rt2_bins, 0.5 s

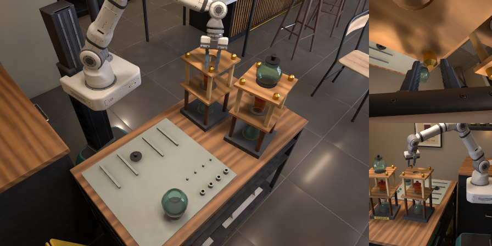R 606 202 397, 21 -35 -91, 87 50 0, 33. Camera 1094 -644 1082, -40 55 -73, 79 61 2

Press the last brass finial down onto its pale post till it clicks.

0 129 127 140 128 128 128 179
